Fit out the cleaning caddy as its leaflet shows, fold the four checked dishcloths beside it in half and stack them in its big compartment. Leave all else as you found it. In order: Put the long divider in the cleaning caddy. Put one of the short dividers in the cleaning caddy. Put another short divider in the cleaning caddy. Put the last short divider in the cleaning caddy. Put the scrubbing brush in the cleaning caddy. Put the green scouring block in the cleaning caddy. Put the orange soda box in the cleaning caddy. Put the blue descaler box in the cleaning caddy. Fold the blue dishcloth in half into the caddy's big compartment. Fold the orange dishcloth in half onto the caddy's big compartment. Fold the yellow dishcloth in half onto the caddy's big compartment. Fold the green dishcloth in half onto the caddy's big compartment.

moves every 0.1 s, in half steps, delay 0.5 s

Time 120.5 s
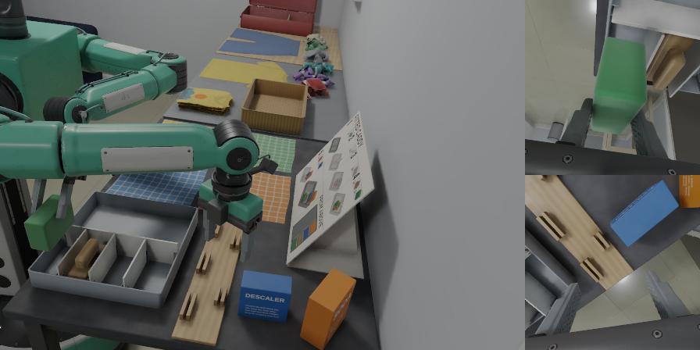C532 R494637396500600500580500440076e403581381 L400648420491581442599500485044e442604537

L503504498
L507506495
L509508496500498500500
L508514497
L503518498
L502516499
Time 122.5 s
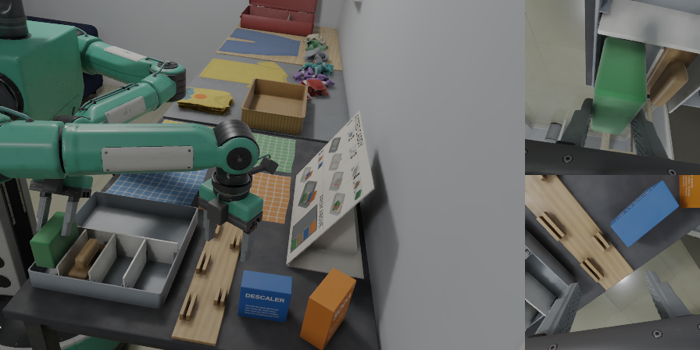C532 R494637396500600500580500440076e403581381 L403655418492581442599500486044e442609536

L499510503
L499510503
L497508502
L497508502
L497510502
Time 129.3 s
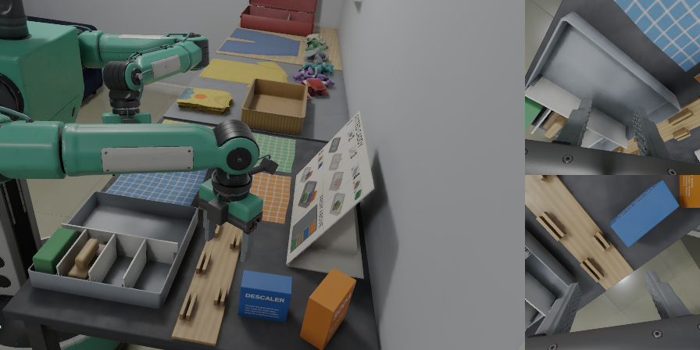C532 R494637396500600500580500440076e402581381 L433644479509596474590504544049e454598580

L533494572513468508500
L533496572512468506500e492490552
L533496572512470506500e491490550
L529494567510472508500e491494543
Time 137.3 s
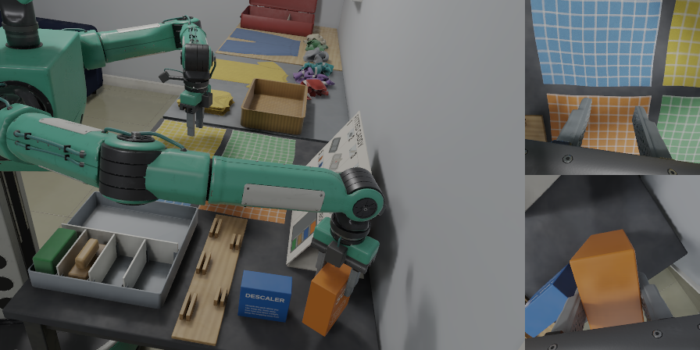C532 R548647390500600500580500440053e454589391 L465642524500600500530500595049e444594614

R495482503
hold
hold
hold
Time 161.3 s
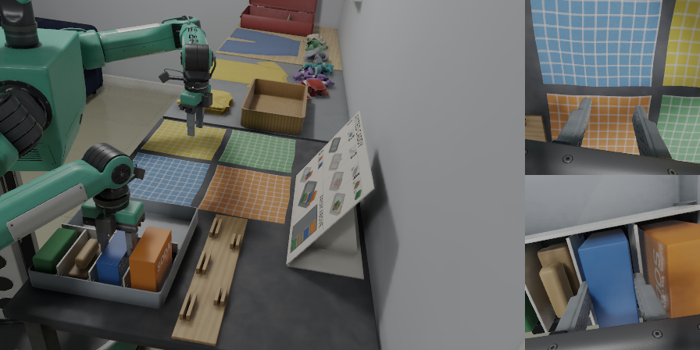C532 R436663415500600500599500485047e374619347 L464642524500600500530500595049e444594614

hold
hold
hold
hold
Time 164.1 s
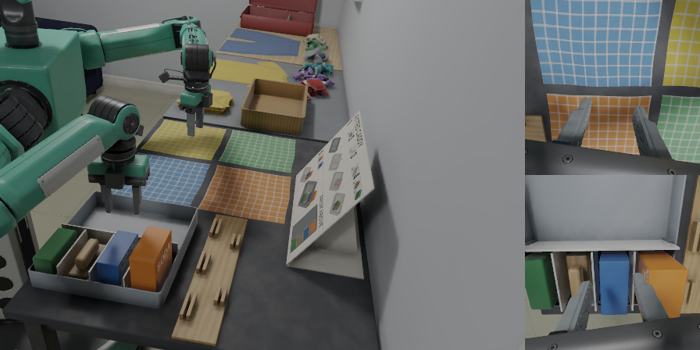C532 R437643426500600501600500502047e392607348 L464642524500600500530500595049e444594614

hold
R498498501
hold
hold
R499498503 L498498504
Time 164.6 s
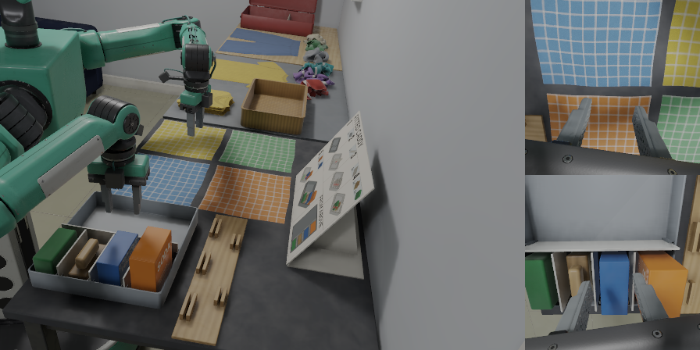C532 R437643427500600501600500502047e392607348 L464642524500600500530500595049e444594614

R503498505499498498500 L499498506 B499500498
R508498509 L500498510500498500500 B498501495
R512498511500496500500 L502498513500496500500 B497501492
R516498513500494500500 L503498518500494500500 B496501489
R521498517500494500500 L503498522500494500500 B496502487
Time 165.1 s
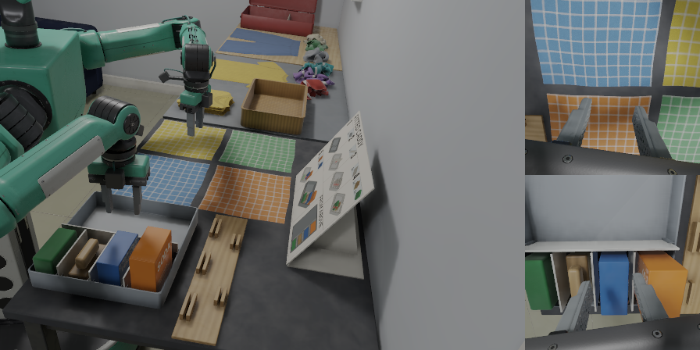C532 R437643427500600501600500502047e392607348 L464642524500600500530500595049e444594614

R524498520500494500500 L504498524500494500500 B495502485
R529498524500494500500 L505500528499494498500 B494502483
R531498524500492500500e544470514 L506500530499492498500 B493502481
R534498525500492500500e544464514 L504498531500492500500 B493503479
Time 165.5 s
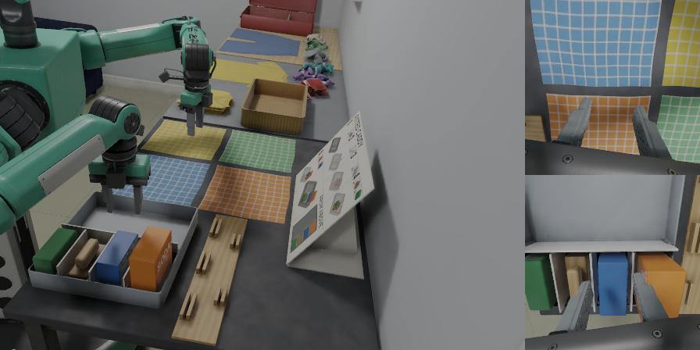C532 R437644427500600500600500503047e391605348 L465642524500600500530500595049e444594614

R535496527499492498500e549468517 L507498534500492500500 B493503478
R538498527499492498500e550470519 L508498536500492500500 B493503478
R539498529500490500500e552476520 L508498536500490500500 B492503477
R539498529500490500500e550474519 L508498536500490500500 B492503477
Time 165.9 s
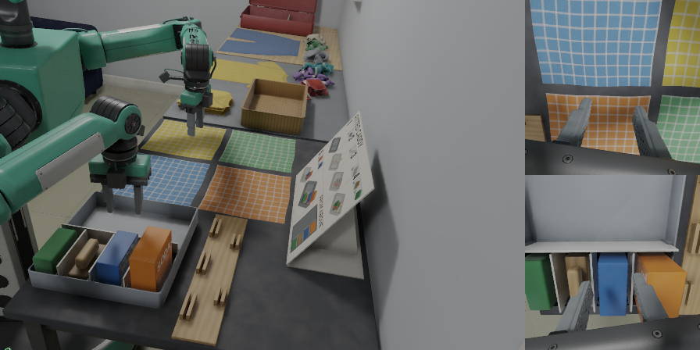C532 R437644427499600501600501503047e389600349 L465642524500600499530500595049e445595615

R539498529500490500500e551476521 L508498536500490500500 B492503477
R539496529499492498500 L508498536500492500500 B492503477
R537498528500492500500 L507498534500492500500 B492503478
R534498525502492499500 L507498532500492500500 B493503479
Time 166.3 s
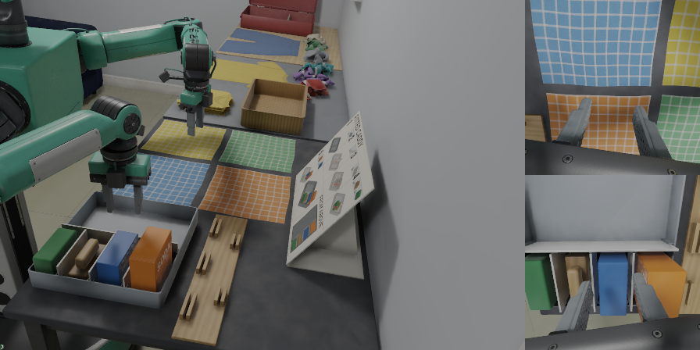C532 R438643427499600500600501502047e386593351 L465642525500600500530500595049e446595615

R531498524502492499500 L506498530500492500500 B494502481
R529498521499492498500 L507498527500492500500 B494502482
R528500519499494498500 L505498525500494500500 B495502484
R521498517500494500500 L503498522500494500500 B495502486
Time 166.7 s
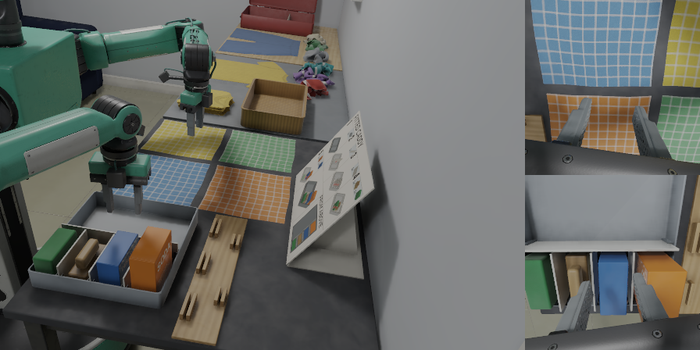C532 R437643427499600500600501502047e382588354 L464642524500600500530500595049e447596615

R517498515 L503500518 B496502489
R512498511500496500500 L502500513500498500500 B497501492
R507498507 L501498512500498500500 B498501494
R505498504
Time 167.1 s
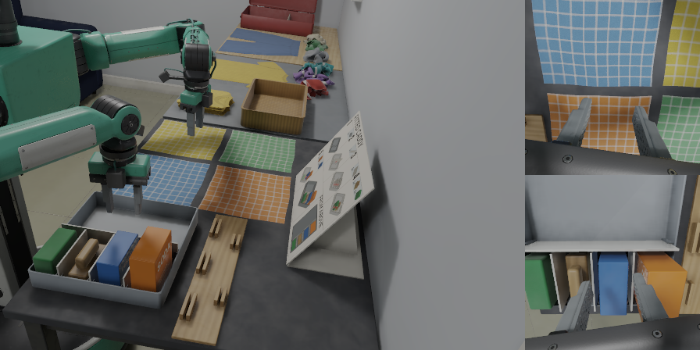C532 R437644427500600500600500502047e379586356 L464642524500600500530500595049e448597615

hold
hold
hold
hold
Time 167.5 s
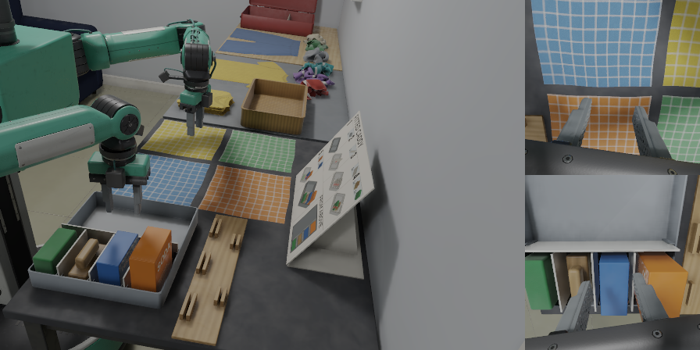C532 R437643427499600500600501502047e377585357 L464642524499600500530500595049e448597615

R493498515500494500500 L497502499
R490500531500488500500 L497506499
R485502549500482500500 L497512499500498500500
R482502561500476500500 L498514497
R478504574500470500500 L497516495500498500500
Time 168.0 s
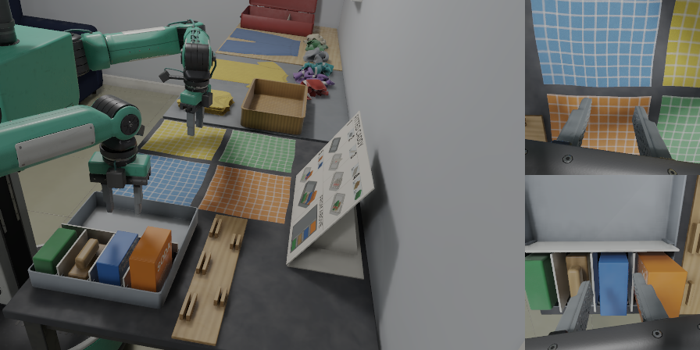C532 R437643427499600500600501502047e378585357 L464642524499600500530500595049e448597615

R475504580500468500500e557482536 L497518495500498500500
R475504583500468500500e558476542 L497520495500496500500
R475504583502468499497 L497520495499496498497
R474504581502468499500 L497520495
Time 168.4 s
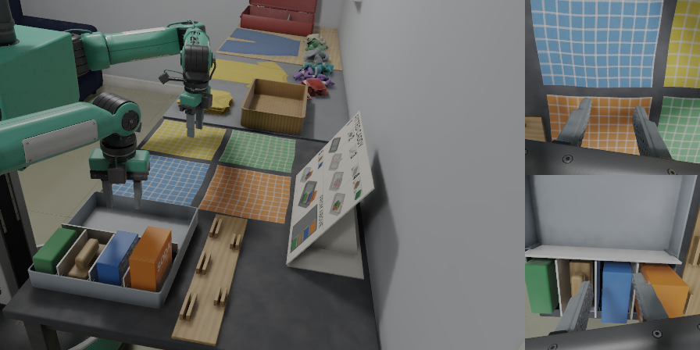C532 R435644436499600500599501515047e383583360 L464645524499600500530500596049e449598614

R475504580500468500500 L497520495500498500500
R475506580500468500500e564488560 L497520495
R476508582500468500500e563488566 L498520494500496500500
R477512579500466500500e561496567 L495520493
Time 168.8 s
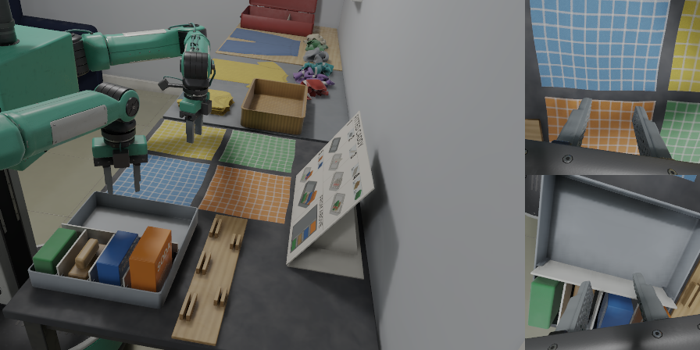C532 R430645454500600500592500539044e396579369 L464649522500600500527500596045e449600613

R479516578502466499500e558500569 L495520493500498500500
R481522579503468501500e556504573 L498520494500496500500
R481526579501468502500 L497522492
R481532579500468500500 L497526492500496500500
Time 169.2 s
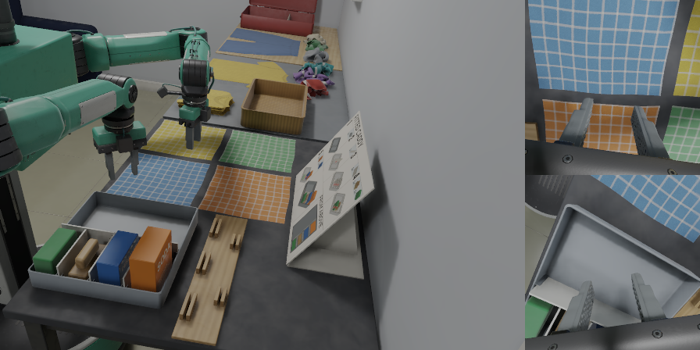C532 R426646469500600500582500557044e410576382 L464653521499600500526500597046e450602612

R483536577502468499500 L497526492499496498497
R484540575502468499500 L494524492499494498500
R485542573500468500500 L494524492
R487542572500468500500e535528583 L496526491500496500500
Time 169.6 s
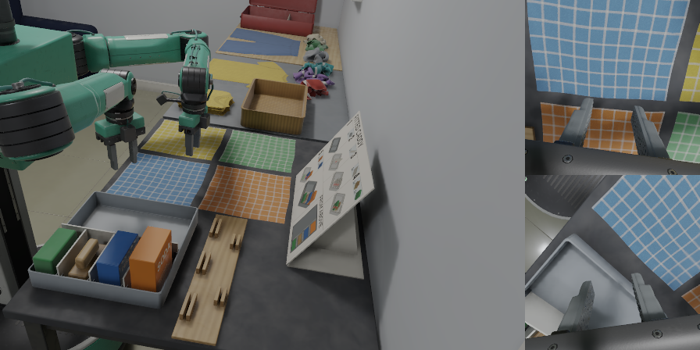C532 R422651486500600500565500576044e422576399 L463658520499600500523500597046e451605611

R487542572500468500500e530528582 L496526491500496500500
R488540567502470499500e522528575 L496522491500496500500
R488534560502474499497 L497518492500496500500
R489526544502480499500 L497514495500496500500
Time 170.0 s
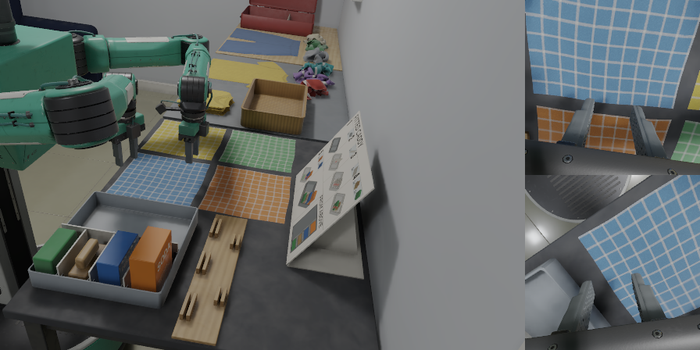C532 R419659502500600500545500589044e432582417 L463664518500600500520500598043e451608610

R492518530500486500500 L497510495
R496508515 L498506497
hold
hold
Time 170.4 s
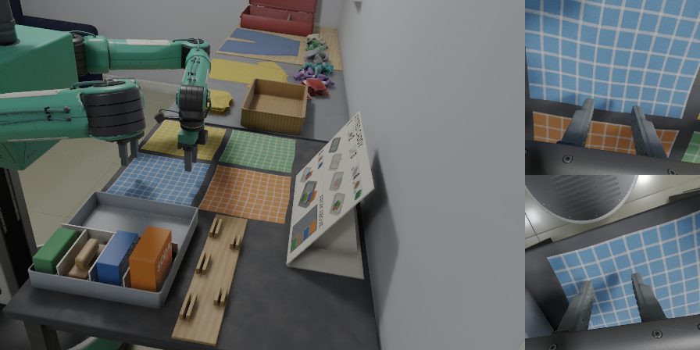C532 R416668518500600500523500597044e438587435 L462670517499600500517500599043e452611608

hold
hold
hold
R499500498
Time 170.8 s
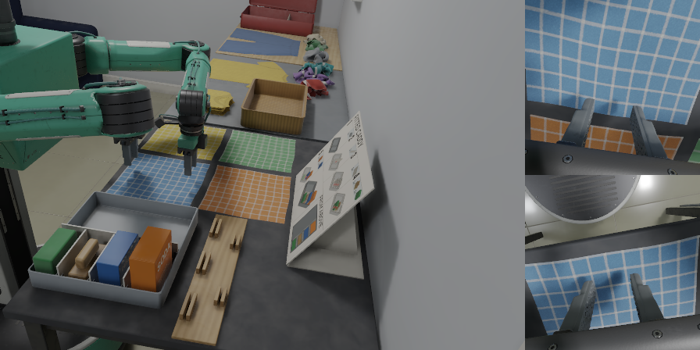C532 R415672524500600499515501599041e439589440 L462672516499600500516500599043e452612608

L498498497
R497500495
L499498496
R498500497
L498498497
hold
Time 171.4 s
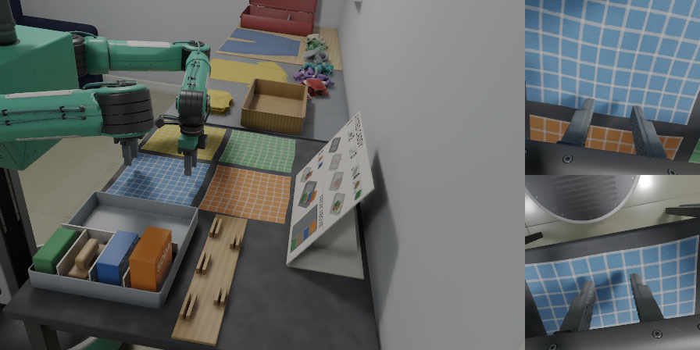C532 R416672523500600500515500599041e439590439 L462672516499600500516501599043e452612608

hold
R498500497 L497502499
R498504497 L497506499
R499512496 L499512498
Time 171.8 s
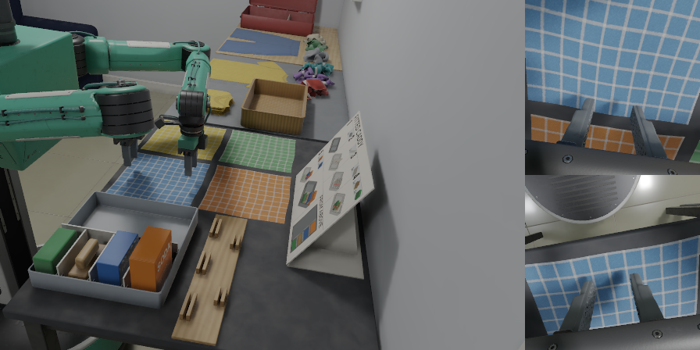C532 R415672523500600500515500599041e439590439 L462672515499600500516501599043e452612607

R501516497 L499518498
R501520497 L499522498e501508497
R499522496 L497524499e501508497
R498522494 L497524499e501508497
R499520496 L499524498e500512500
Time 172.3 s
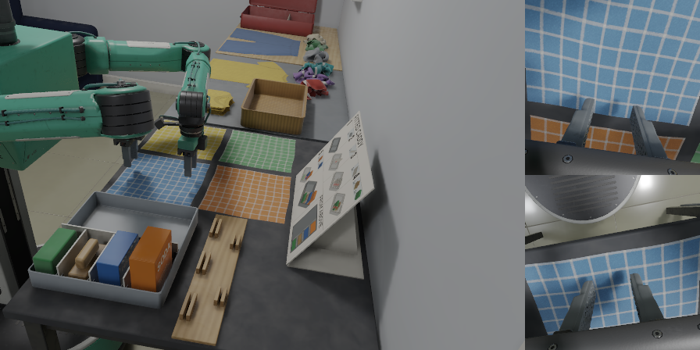C532 R415673523500600499515501599041e439590439 L462673515499600500516501599043e452613607

R501516497 L500518500
R501512497 L499512498
R499506498 L499504498
hold
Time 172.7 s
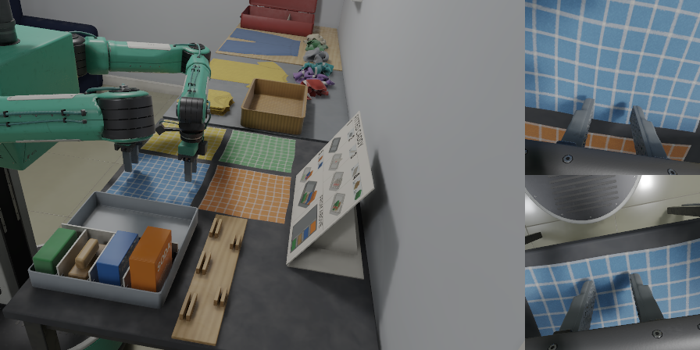C532 R416678522500600500515500599041e439593439 L462679515499600500516500599043e452615607

L497498499
hold
hold
hold
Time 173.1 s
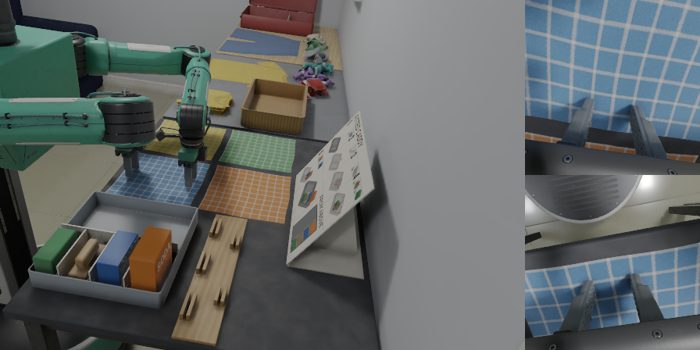C532 R416681522500600499515501599041e440595439 L462682516499600500516500599043e452616607

hold
R497496499
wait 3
R499500498 L499500498
R499504498 L499502498
L499504498
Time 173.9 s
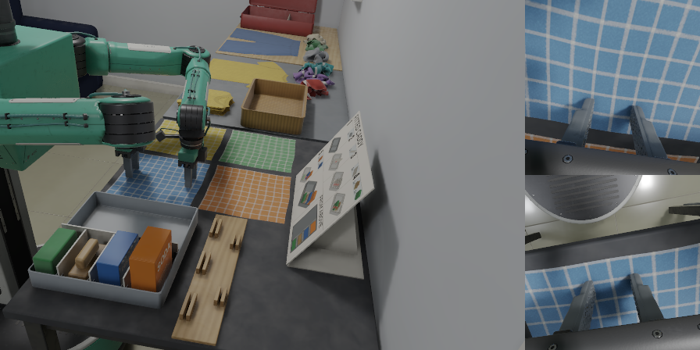C532 R416681522500600500515500599041e440595439 L462682516499600500516500599043e452616607

R497504499 L497504499
R497504499 L497504499
L497506499500500500497
L497506499500500500509
R497504499500498500496 L497504499500500500495
hold
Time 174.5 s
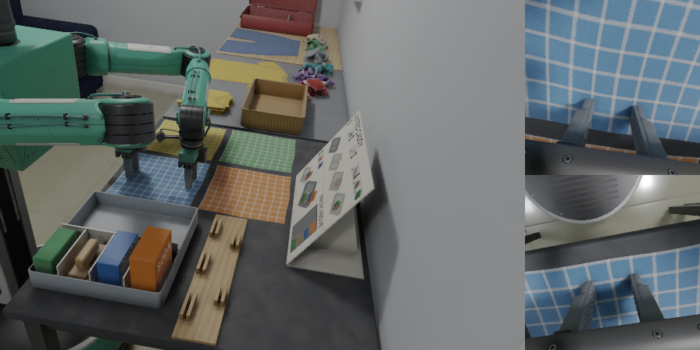C532 R416682522500600500515500599041e440595439 L463683516499600500516500599043e452617607

R498504497500500500500
hold
R498504497500500500495 L497504499500500500495
hold
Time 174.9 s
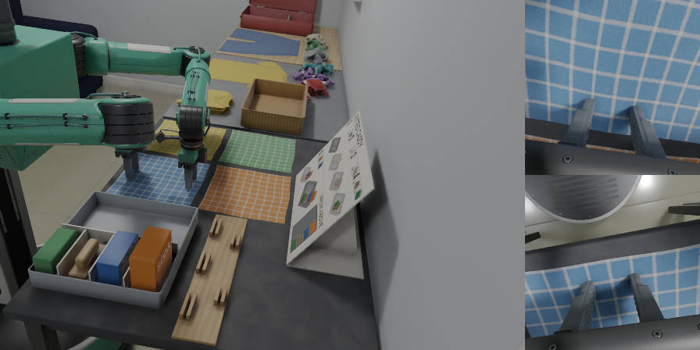C532 R416682522500600500515500599038e440595439 L463683516500600500516500599038e452617607

R497504499500500500494 L497504499501500502495
hold
R497502499500500500495 L497504499500500500495
hold
R499504498500500500495 L497502499500500500495
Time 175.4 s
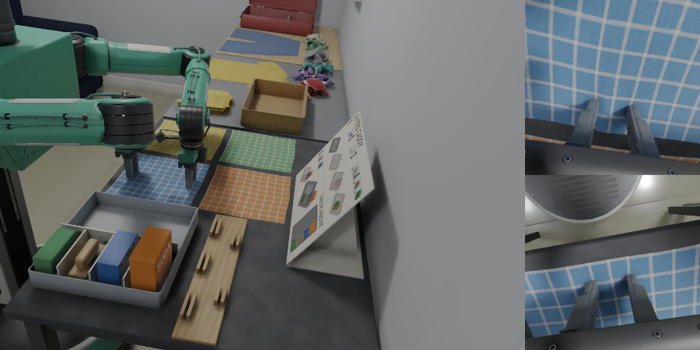C532 R416682522500600500515500599033e440596439 L463683516500600499516501599033e452617607

L497504499
L497504499500500500497
hold
R499504498500500500495 L497504499501500502497
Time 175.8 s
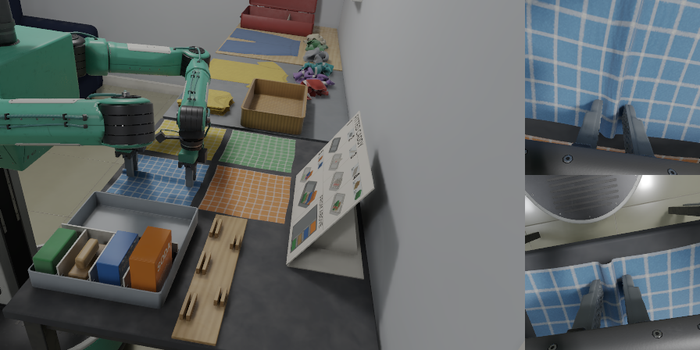C532 R416682522500600500515500599023e440596439 L463683515500600499516501599024e452617607

hold
R499504498500500500495 L496504498500500500495
L497504499
R499504498500500500497 L497504499500500500497
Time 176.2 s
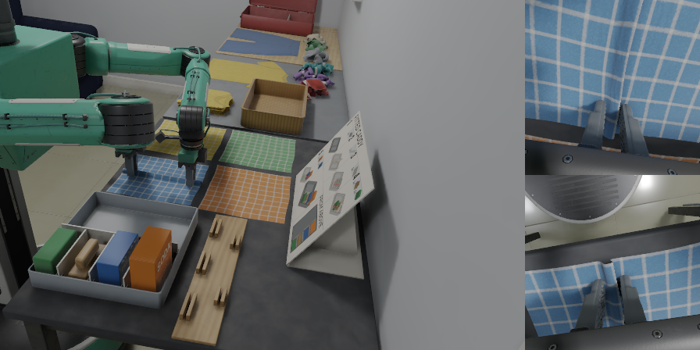C532 R416682522500600500515500599019e440596439 L462683516500600499516501599017e452617607

hold
hold
hold
hold
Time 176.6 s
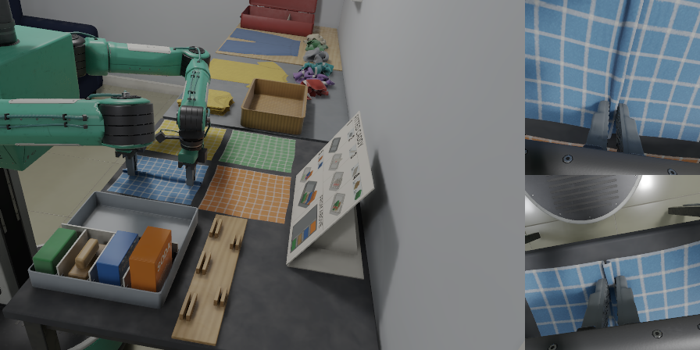C532 R416682522500600500515500599010e440596439 L462683516500600499516501599010e452617607

hold
hold
L497506499
hold
L497504499
hold
hold
hold
hold
hold
L497506499
hold
L497504499
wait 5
L497506499
hold
L497504499
hold
hold
hold
hold
L497506499
hold
L497504499
hold
hold
hold
hold
L497506499
hold
L497504499
hold
hold
hold
hold
L497506499
hold
L497504499
hold
hold
hold
hold
L497506499
hold
L497504499
hold
hold
R499498498 L497498499
R499490498 L497492499
R497480499 L497480499
R496472498 L496470498
R496464498 L499464498
R497458499 L499458498
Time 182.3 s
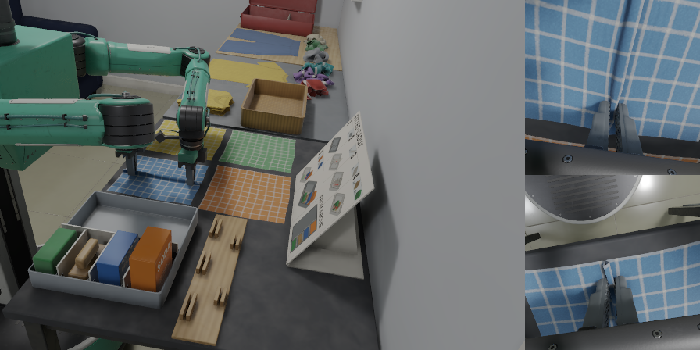C532 R416682522499600500515500599008e440596439 L462683516500600500516500599008e452617607

R497454499 L497454499
R497452499 L497452499
R499450498 L497450499
R499450498e496488491 L499448498e501470497
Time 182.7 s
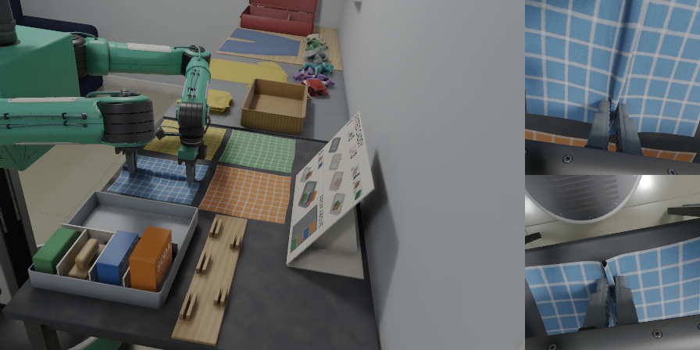C532 R416677522500600500515500599008e439592438 L462679516500600499516501599008e452615607

R499450498e492470491 L499448498
R496452498 L497450499
R497450499 L497450499
R497450499 L497450499
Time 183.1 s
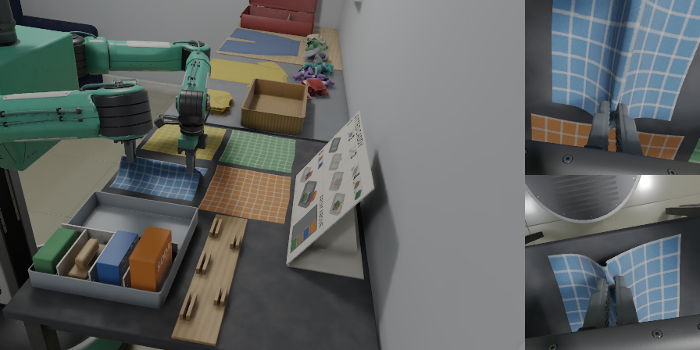C532 R416667522500600500515500599008e438587436 L462669516500600499516501599008e452610607

R499452498 L499454498
R499458498 L499456498
R499464498 L496462498
R497468499 L497468499
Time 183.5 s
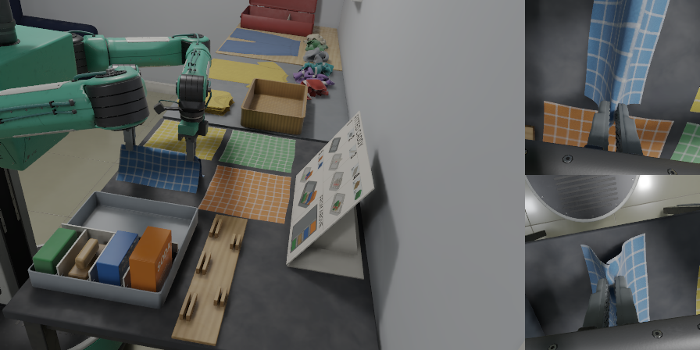C532 R416657522500600500515500599008e436580434 L462658516500600499516501599008e452604607

R497476499 L499476498
R499484498 L499484498
R499492498 L497492499
L497496499
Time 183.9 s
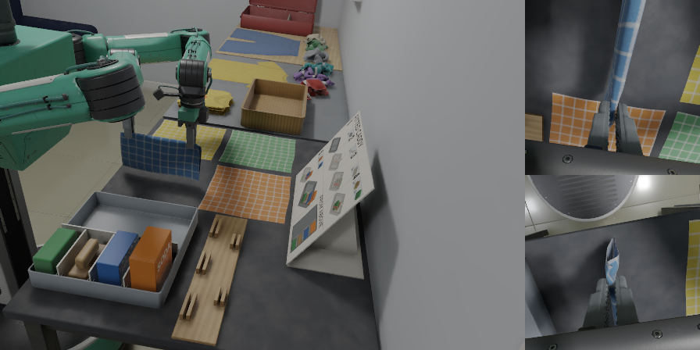C532 R416646522500600500514500599008e434576433 L463647516500600499516501599008e452600607

hold
hold
hold
hold
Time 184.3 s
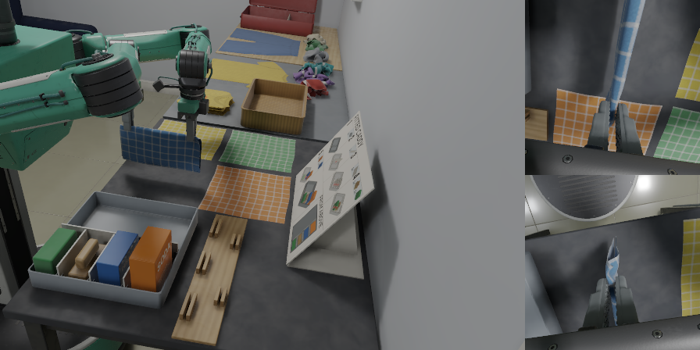C532 R416642522500600500514500599008e434575433 L463644516499600499516501599008e452598607

hold
hold
hold
B500500499
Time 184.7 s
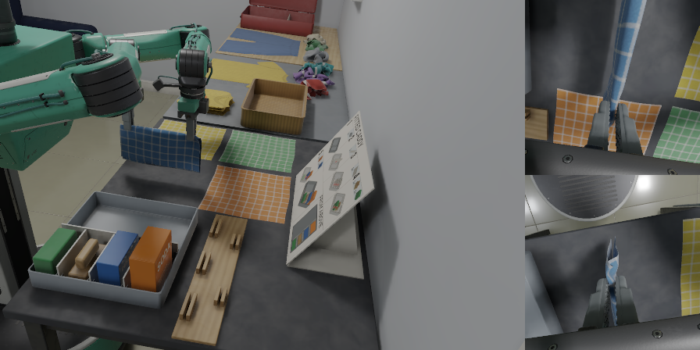C532 R416642522500600500514500599008e434575433 L463644516499600499516501599008e452598607

B500500489
B500500472
B500500460
B500500459
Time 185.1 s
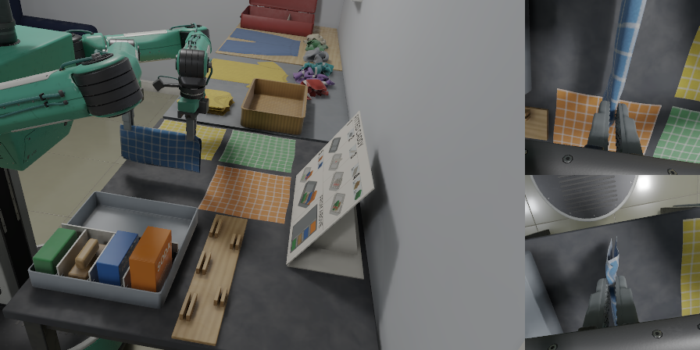C532 R416642522500600500514500599008e434575433 L463644516499600500516501599008e452598607

B500500469
R497498502 B500500485
hold
hold
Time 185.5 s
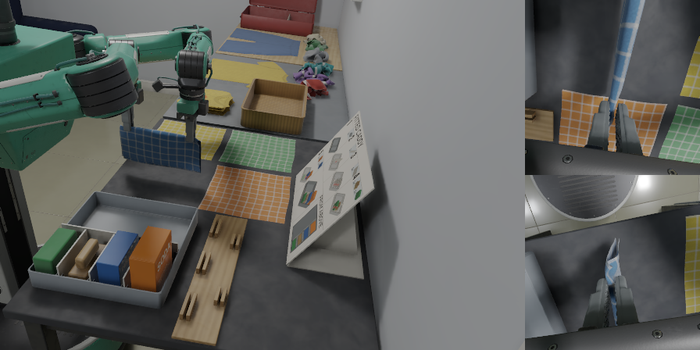C532 R417642517500600500520500598008e428575426 L463644509499600499521501598008e458598598

hold
L498498497
hold
hold
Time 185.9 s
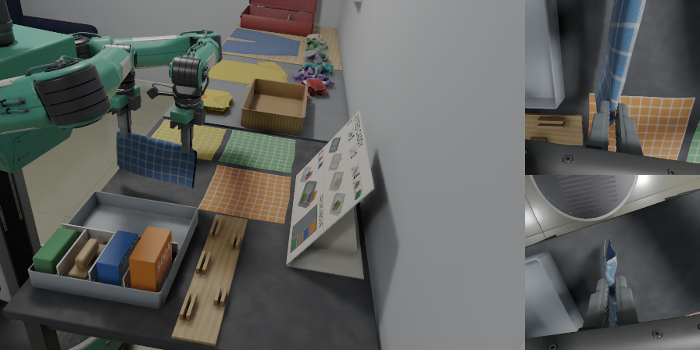C532 R417642511500600500527500596008e423575420 L462644499499600500528500596008e463598591

hold
hold
hold
hold
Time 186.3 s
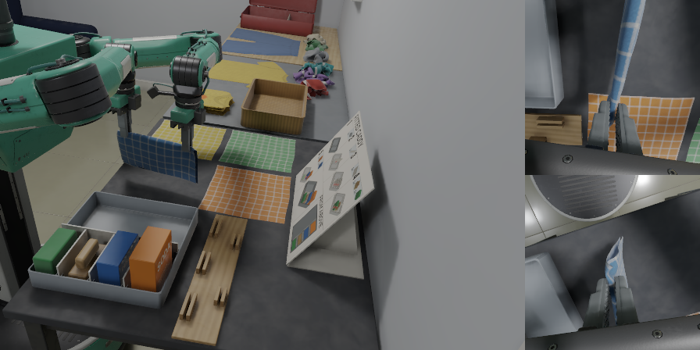C532 R417642511500600500527500596008e423575421 L462644499499600500528501596008e463598591

hold
hold
hold
hold
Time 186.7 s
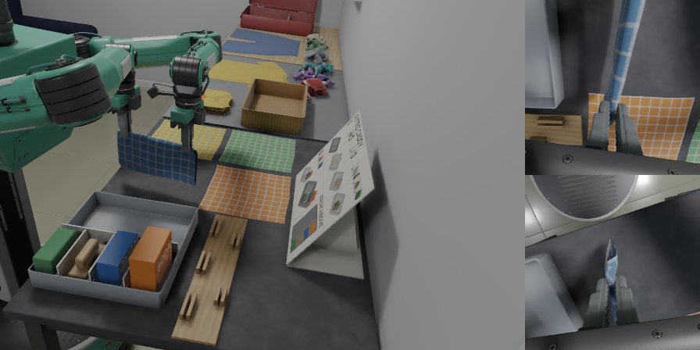C532 R417642511500600500527500596008e423575421 L462644499499600500528501596008e463598591

hold
hold
hold
hold
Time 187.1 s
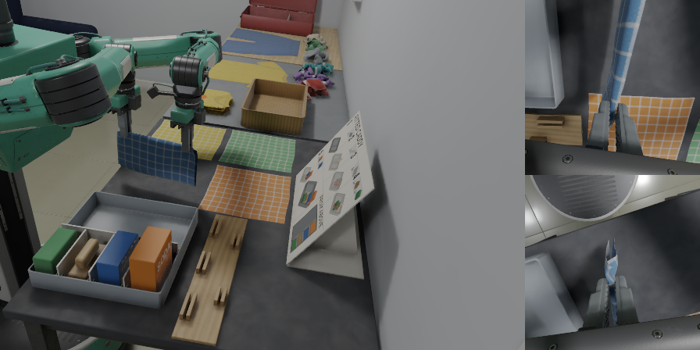C532 R417642511500600500527500596008e423575421 L462644499499600500528501596008e463598591

hold
hold
hold
hold
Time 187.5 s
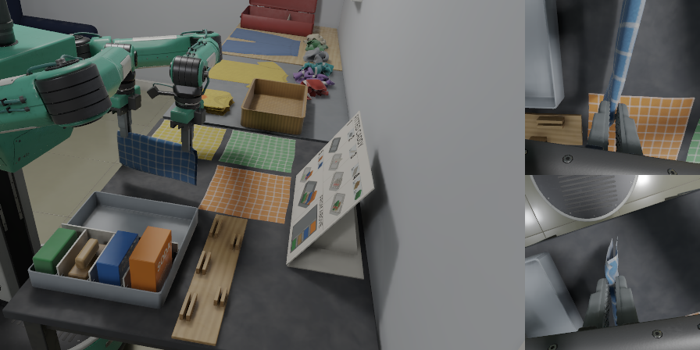C532 R417642511500600500527500596008e423575421 L462644499499600500528501596008e463598591

hold
R497498492 L497498492
R497496485 L495496486
R496494476500498500500 L494494477500498500500
